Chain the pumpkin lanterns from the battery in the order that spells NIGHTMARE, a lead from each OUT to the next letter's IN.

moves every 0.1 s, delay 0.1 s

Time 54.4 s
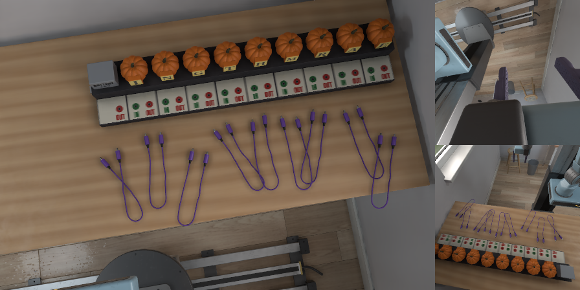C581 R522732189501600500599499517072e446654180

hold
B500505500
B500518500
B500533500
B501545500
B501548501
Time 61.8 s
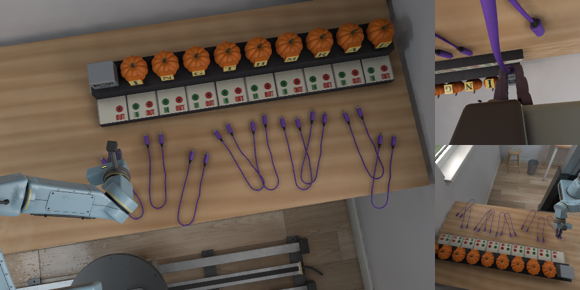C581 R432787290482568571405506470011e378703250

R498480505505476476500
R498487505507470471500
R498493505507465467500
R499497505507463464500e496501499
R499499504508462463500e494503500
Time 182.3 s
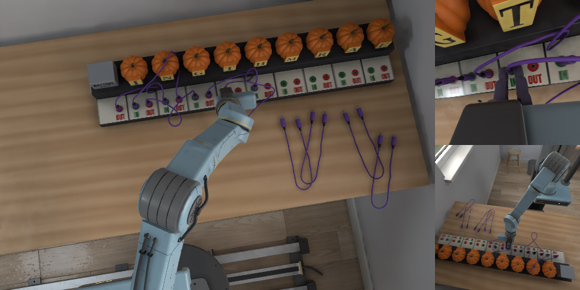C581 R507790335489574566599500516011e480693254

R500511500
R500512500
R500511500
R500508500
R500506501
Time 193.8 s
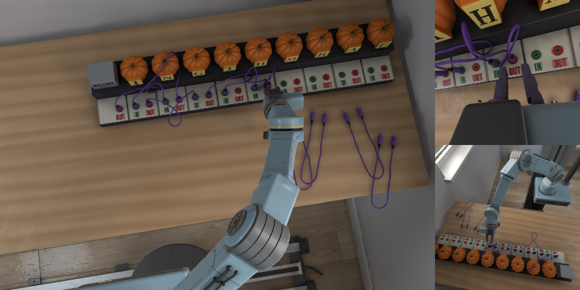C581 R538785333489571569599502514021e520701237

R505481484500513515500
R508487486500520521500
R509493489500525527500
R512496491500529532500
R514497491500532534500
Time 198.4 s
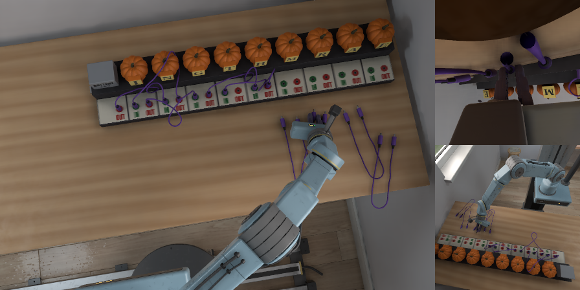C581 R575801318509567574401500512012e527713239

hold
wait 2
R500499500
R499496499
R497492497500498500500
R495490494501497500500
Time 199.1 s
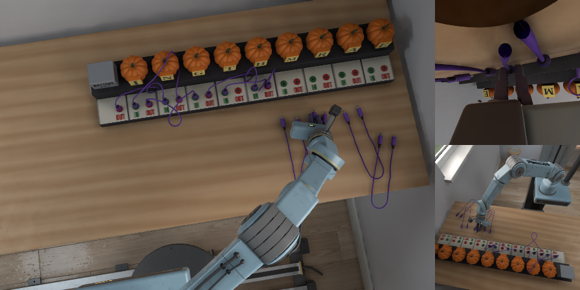C581 R575800318509567574401500512011e527712238

R492491490501496500500
R489492486500494500500
R487495483500492500500
R486499483500492500500
R486500483500492500500
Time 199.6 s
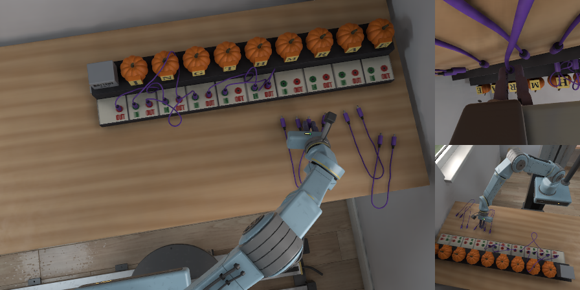C581 R570797311501567575400500501011e527706234

R486501483500493500500
R487504484500493500500
R489506486500494500500
R493507491500496500500
R496507495500498500500
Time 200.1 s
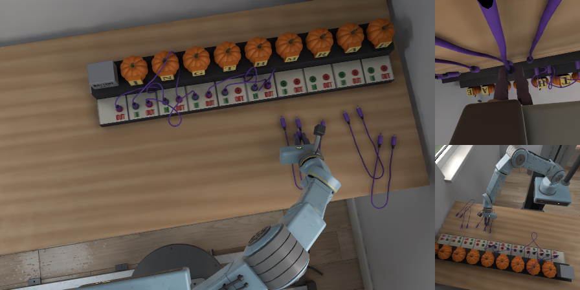C581 R563798303492567574401501489011e529702228

R498506498
R500504499500499500514
R501502500500500500508
hold
hold
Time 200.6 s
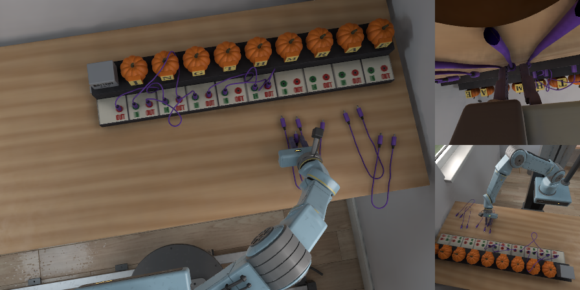C581 R563801302491567574401501488019e530703228

hold
hold
R501499500
hold
R501500500
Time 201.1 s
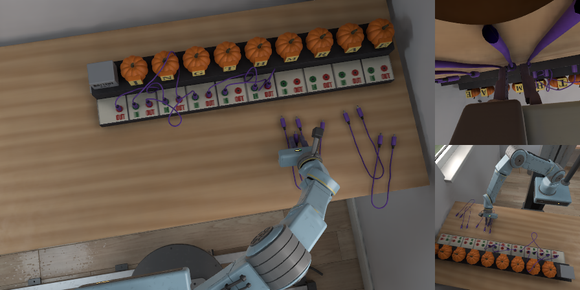C581 R563800302491567574401501488019e530703228

hold
hold
hold
R501498500500499500500
R503495500500498501500
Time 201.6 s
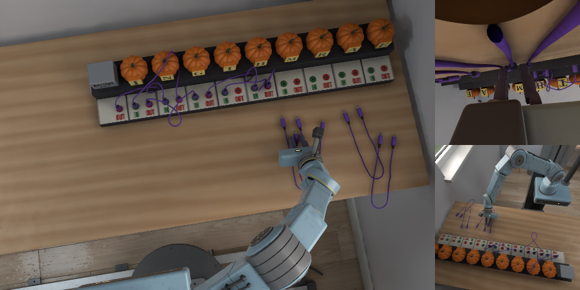C581 R563800302491567574401501488019e530703228

R506491501499496500500
R508487502499494500500
R508485502500494500500
R508486501500495501503
R506489501500496501500
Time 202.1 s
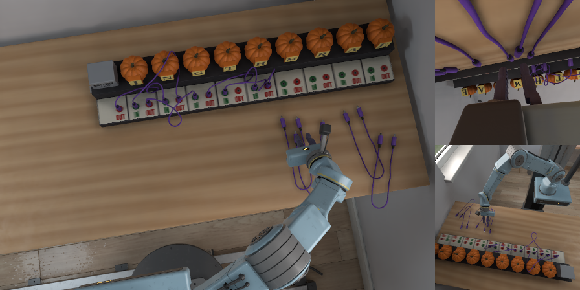C581 R567794302485567573402500479019e530703228

R504494501500497500500
R503497500
R501499500
hold
hold
hold
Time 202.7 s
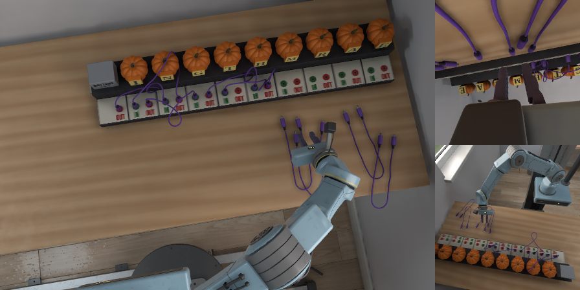C581 R568792303482567572403500476022e530703228

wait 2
R499500500 B500499500
R498500500 B500498500
R497500500 B500497500
R495500500 B500495500
R494500499 B500494500
R494500499 B500493500
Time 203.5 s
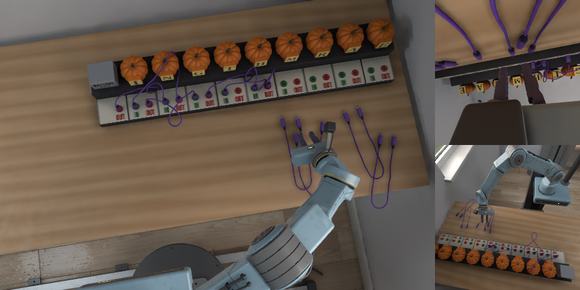C581 R568792303482567572403500476022e531702228

R492500498 B500493500
R491500499 B500492500
R490500499 B500490500
R490499499 B500489500
R489500498 B500488500
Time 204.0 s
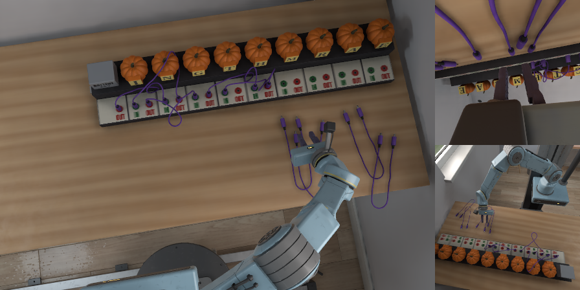C581 R568792303482567572403500476022e534700228

R488500498500499500500 B500488500
R487500498 B500487500
R486500498 B499486500
R486500498 B499485500
R486500497 B500485500
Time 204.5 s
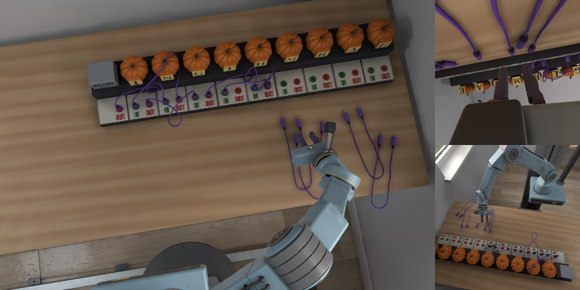C581 R568792303481567572403500475022e538697229

R484500498 B500485500
R484500497 B500484500
R484500497 B500483500
R484501498 B500483500
R483499497 B500483499
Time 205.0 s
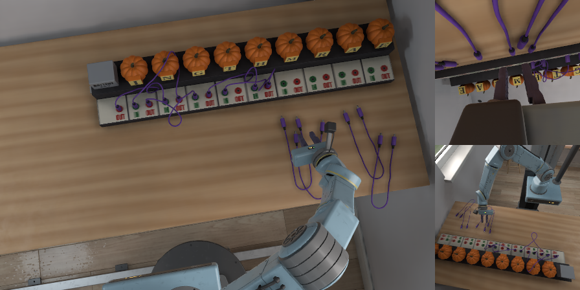C581 R568792303481567572403499475022e544693229

R483499498 B500483499
R483500497e497494497 B500483500
R483501497e498495497 B500483500
R484500497 B500483500
R484500498 B499483500
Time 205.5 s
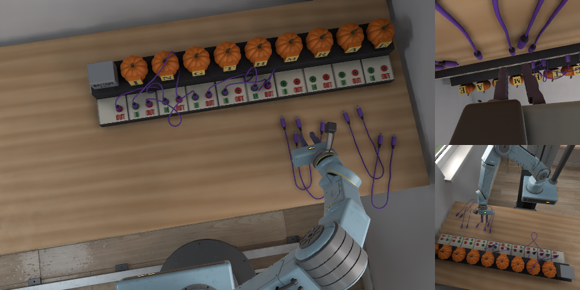C581 R568792303482567572403500476022e551690230

R483500498 B499483500
R484499497 B500483500
R485500498 B501484500
R485500497 B500485500
R485500498 B499485500
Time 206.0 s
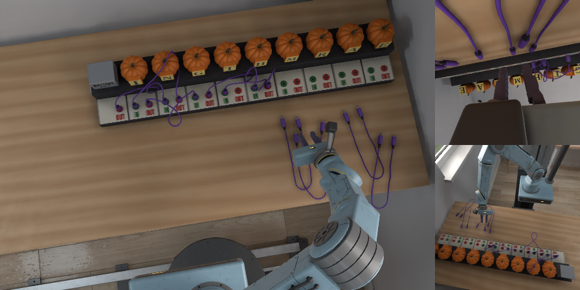C581 R569792303481567572403499476022e557687231

R486500497 B500485500
R487501498 B500486500
R487500498 B500487500
R488499497 B500488500
R489500499 B500489500
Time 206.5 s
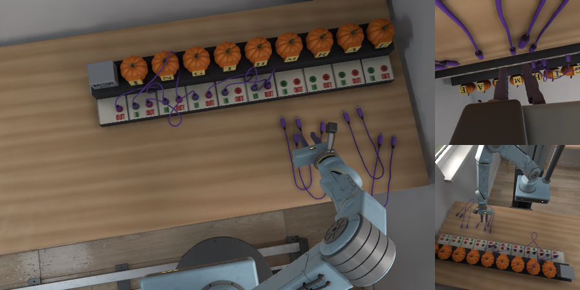C581 R569792303481567572403499475022e561685234

R490500498 B500489500
R491500499 B500490500
R492500499 B500491500
R492500499 B500493500
R493500499 B500494500
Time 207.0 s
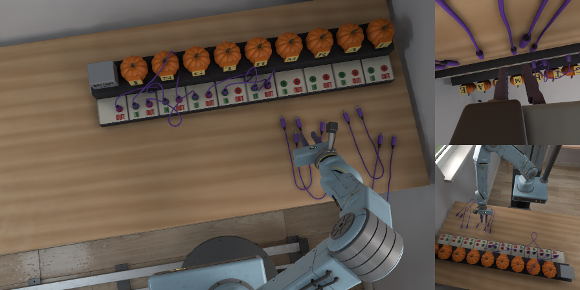C581 R569792303481567572403499475022e564683236

R494500499 B500494500
R496500499e500500499 B500495500
R497500499e501500498 B500497500
B500498500
R499500500
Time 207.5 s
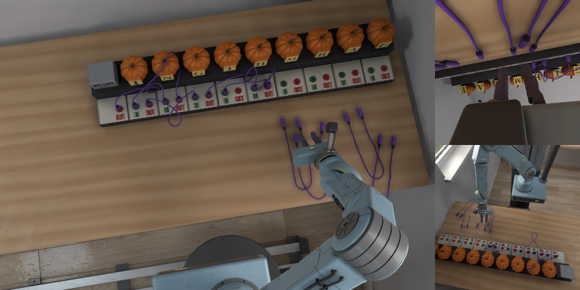C581 R569792303481567572403499475022e566683236

hold
hold
hold
hold
R499501502
R497502504
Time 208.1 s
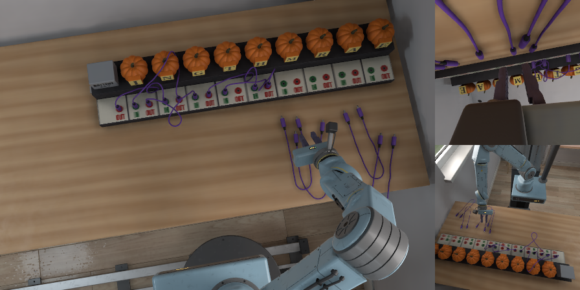C581 R569792303481567572403499475022e566683236

R495506509500499500500
R494509513
R494512515500499499500
R495513515
R496513513
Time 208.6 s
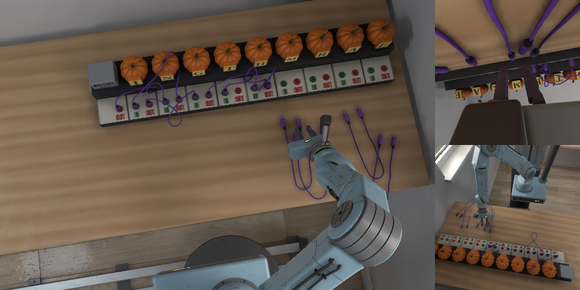C581 R566796309481567572403500474022e565686241

R497512513
R497508509
R498505506
R500504502
R500504500
